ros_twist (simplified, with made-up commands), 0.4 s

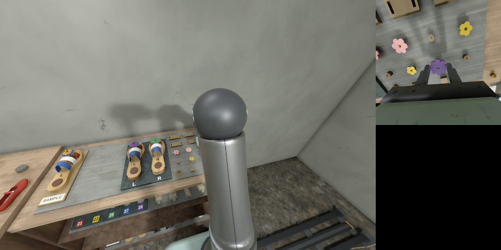R 462 -82 49, 0 0 -100, -13 -99 0, 43. Base. Camera 17 129 625, 77 -19 -60, -24 -97 0

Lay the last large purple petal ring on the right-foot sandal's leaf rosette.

twist: {linear: {x: 0.020, y: 0.040, z: 0.185}, angular: {x: 0.01, y: 0.01, z: 0.02}}
gripper: {position: 0.026}
cmd_vel: {linear: {x: 0.000, y: 0.000}, angular: {z: 0.000}}
